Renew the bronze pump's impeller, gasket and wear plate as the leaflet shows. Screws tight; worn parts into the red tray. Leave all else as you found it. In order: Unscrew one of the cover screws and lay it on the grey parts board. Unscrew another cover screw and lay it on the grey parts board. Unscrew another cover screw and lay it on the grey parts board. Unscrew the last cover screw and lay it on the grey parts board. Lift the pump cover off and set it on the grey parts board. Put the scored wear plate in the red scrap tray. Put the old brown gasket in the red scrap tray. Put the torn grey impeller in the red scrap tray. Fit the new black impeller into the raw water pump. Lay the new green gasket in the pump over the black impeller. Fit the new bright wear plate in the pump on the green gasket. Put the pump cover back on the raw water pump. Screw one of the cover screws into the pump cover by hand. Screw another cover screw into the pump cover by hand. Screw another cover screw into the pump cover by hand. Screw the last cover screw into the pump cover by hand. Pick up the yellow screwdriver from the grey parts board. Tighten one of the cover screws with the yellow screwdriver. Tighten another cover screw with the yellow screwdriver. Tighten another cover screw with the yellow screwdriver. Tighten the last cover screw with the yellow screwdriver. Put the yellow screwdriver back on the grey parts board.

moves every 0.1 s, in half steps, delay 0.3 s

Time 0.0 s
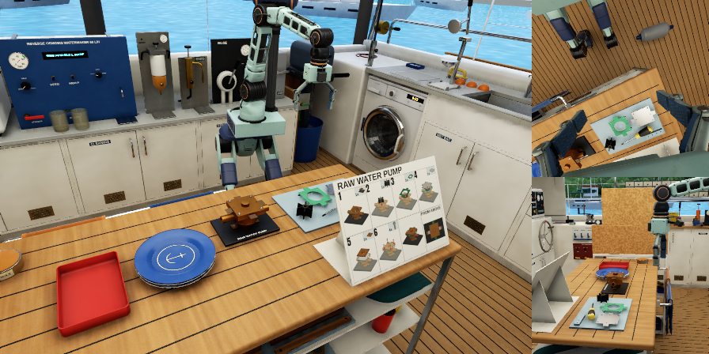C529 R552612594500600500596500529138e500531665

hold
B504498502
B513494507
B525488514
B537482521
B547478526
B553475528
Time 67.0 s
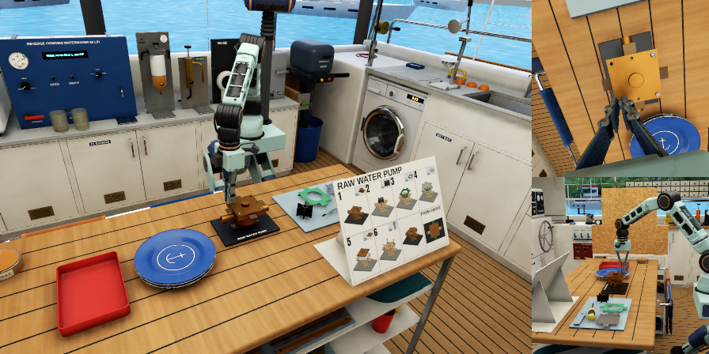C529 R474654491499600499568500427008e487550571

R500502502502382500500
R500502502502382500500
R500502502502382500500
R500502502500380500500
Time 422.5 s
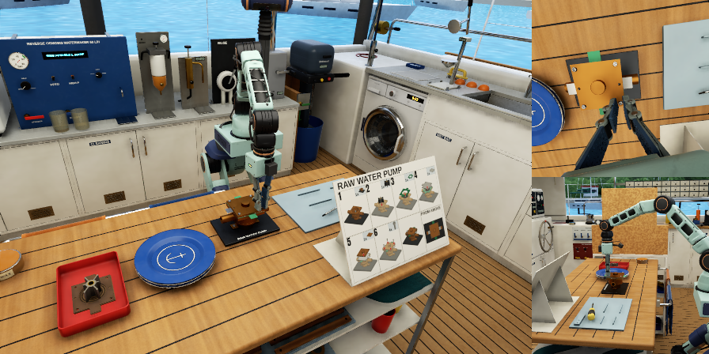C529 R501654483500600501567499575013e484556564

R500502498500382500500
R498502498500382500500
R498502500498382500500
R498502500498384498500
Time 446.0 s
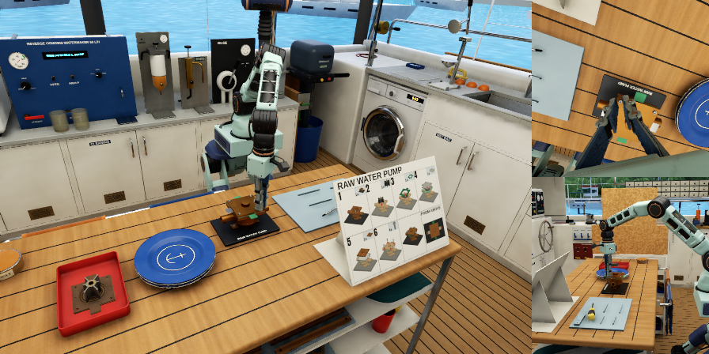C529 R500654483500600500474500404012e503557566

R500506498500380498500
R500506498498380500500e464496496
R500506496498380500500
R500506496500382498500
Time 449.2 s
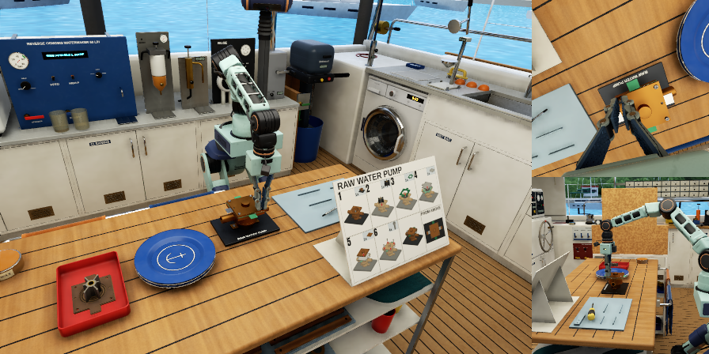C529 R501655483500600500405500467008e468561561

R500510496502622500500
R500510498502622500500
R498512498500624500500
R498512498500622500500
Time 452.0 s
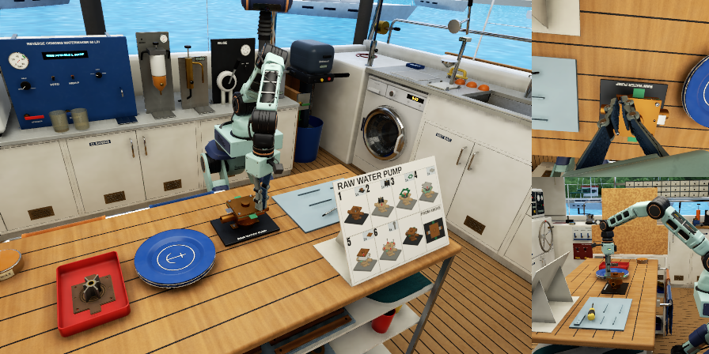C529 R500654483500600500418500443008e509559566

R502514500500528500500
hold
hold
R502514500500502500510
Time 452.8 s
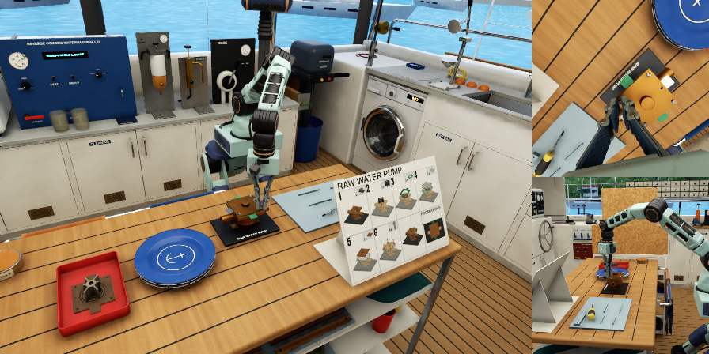C529 R501654483500600500400500505012e513561567

hold
hold
hold
hold
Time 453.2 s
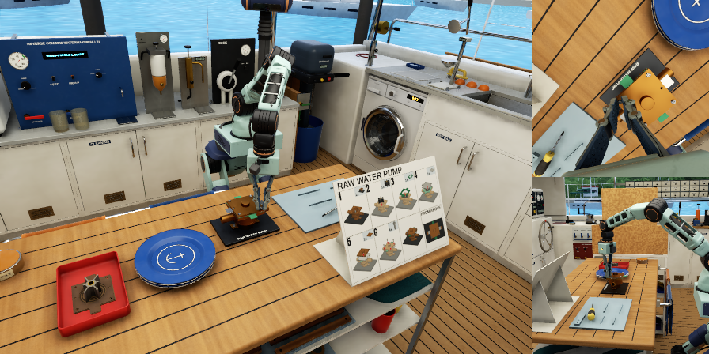C529 R501654483500600500400500505011e513561567

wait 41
R502514500502492498500
R502512500502452500500
R502510500500408500500
R502508500500384500500
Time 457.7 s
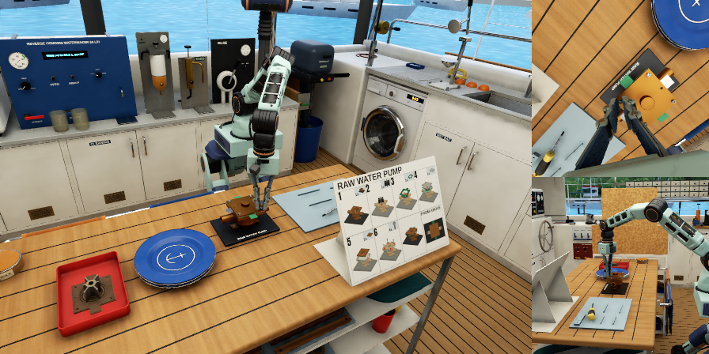C529 R501654483500600500400500502012e513561566

R504506500500380498500
R504506498500380498500
R504506498500382498500
R506506498500380498500
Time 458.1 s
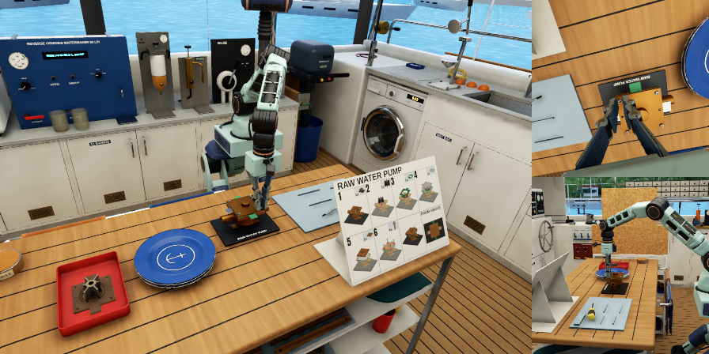C529 R500654483500600500427500432012e507558566

R506506498500378498500e466490498
R506506500500380498500
R502506500500382500500
R500506498500382498500
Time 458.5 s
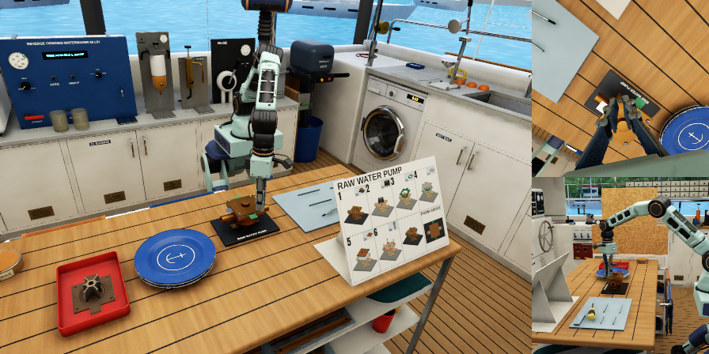C529 R501654483500600500507500400013e501556566

R500506496500380498500
R498506496498382498500
R500506498498382498500
R502504498498380498500
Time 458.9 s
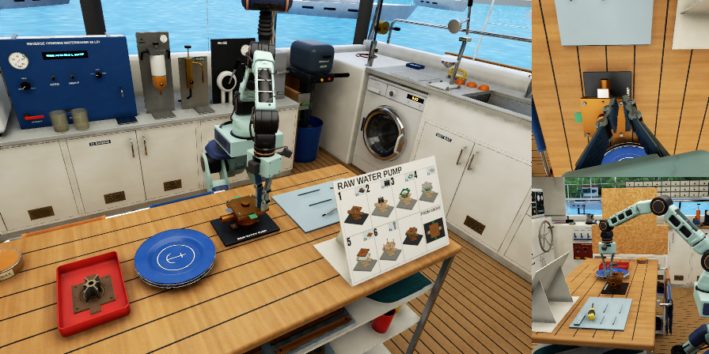C529 R501654483500600501582501443013e495556565

R502504496500382500500
R500504496500380500500
R500504498498380498500
R502504500498380498500
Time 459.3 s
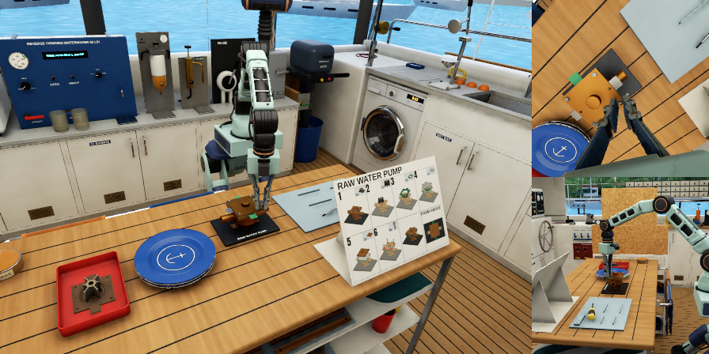C529 R501654483500600501596500527012e489555565

R504504498500380500500
R500504498500380500500
R498504500500384500500
R498504500498382500500
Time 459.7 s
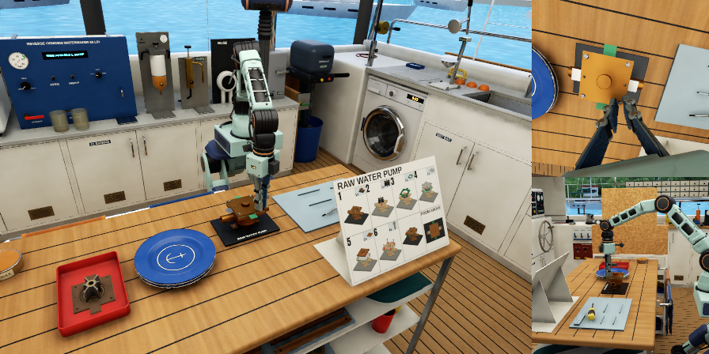C529 R501654483500600500539500592013e484556564

R500504500498382500500
R498504498500380500500e463514492
R498504498500382500500
R498506498500382498500
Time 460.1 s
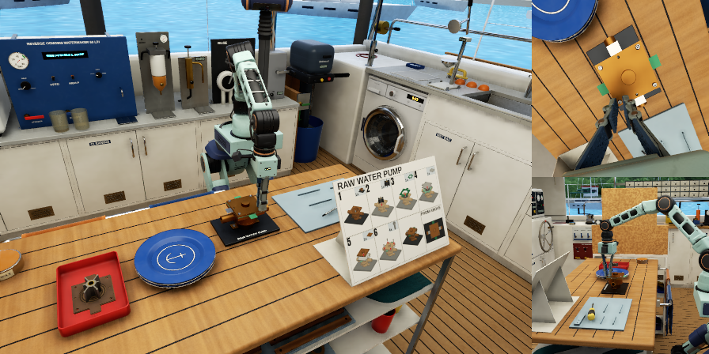C529 R501654483500600500454500589013e478557563

R500508498498380498500
R500510498498382500500
R502512498500388500500
R500512496500430500500
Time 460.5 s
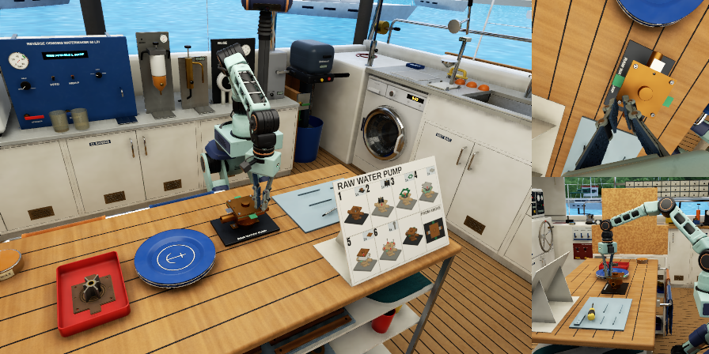C529 R501654483500600500402500521013e471560561

R500512496500472498500
hold
hold
R502510498500502498488
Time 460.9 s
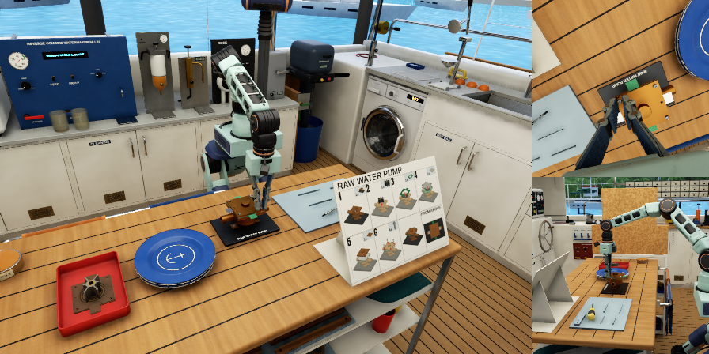C529 R501655483500600500406500467012e467562560

hold
hold
hold
R500510498500510500500
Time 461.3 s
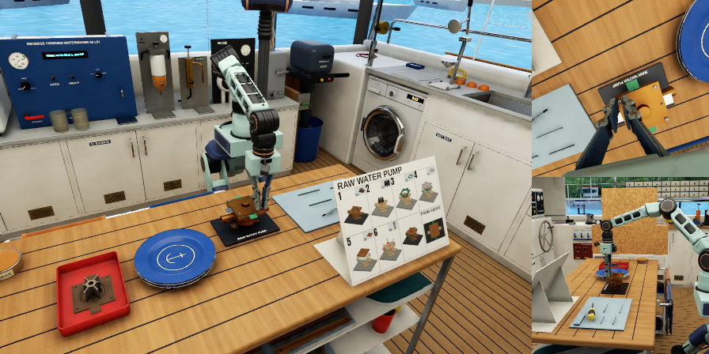C529 R501655483500600500406500467008e467562560

R500510498500550500500
R500510498500594500500
R500510498500616500500
R500510498502622500500
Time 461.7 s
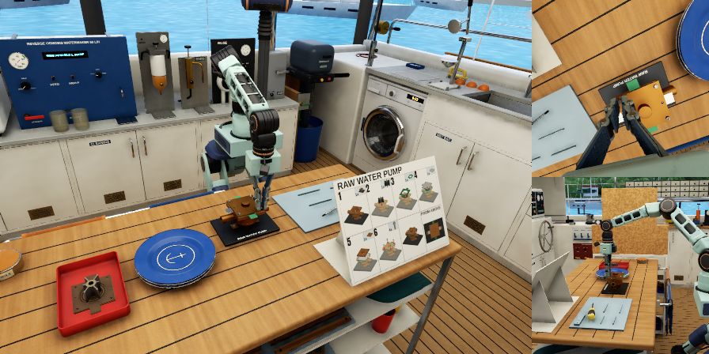C529 R501655483500600500402500481008e468561561

R500512498502622500500
R500512498502622500500
R498512498502622500500
R498512500502622500500
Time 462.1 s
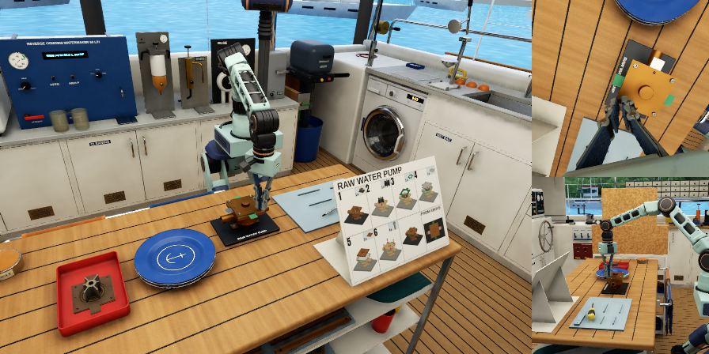C529 R501655483501600500422500562008e474558562

R498512500502624500500
R498512500502622500500
R498512500502624500500
R498512502502624500500
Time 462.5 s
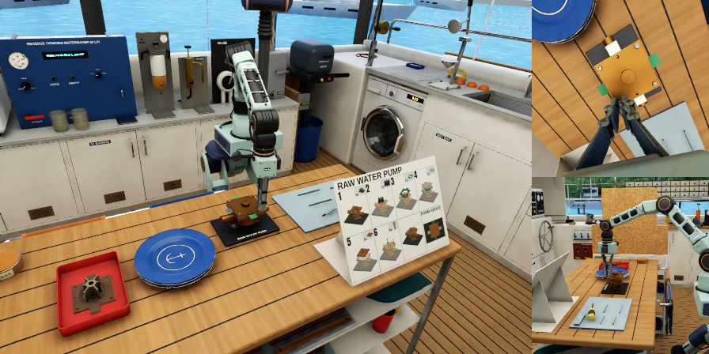C529 R501655483501600500499500600008e480557563

R498512502502622500500
R498512502502624500500
R500512502502622500500
R500512504504624500500e522502501
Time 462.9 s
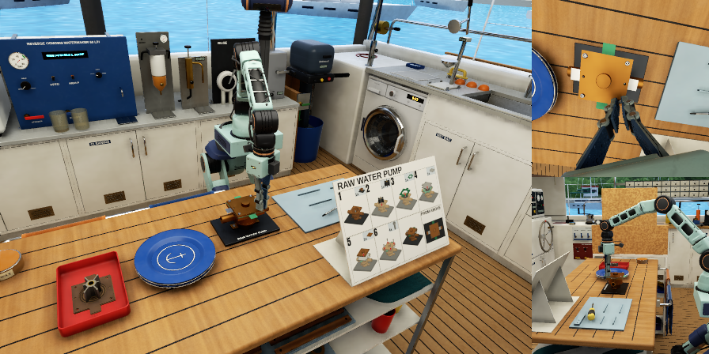C529 R501654482501600499577500564008e487555564

R500512504504622498500
R500512504502622498500
R502512504502622500500
R502512504502622500500
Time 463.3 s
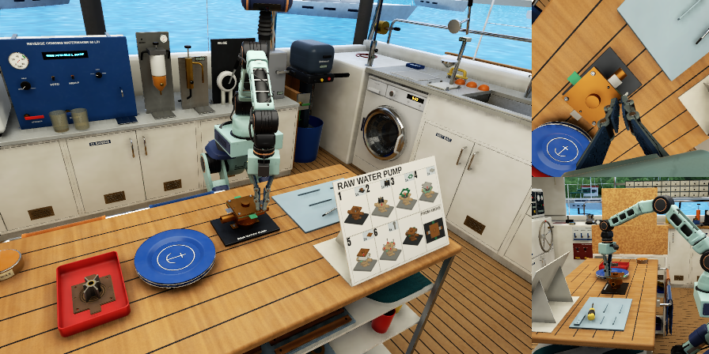C529 R501654482500600500598500480008e492555565

R502512504502622500500
R502512504502622500500
R504512502502622500500
R504514502502622498500
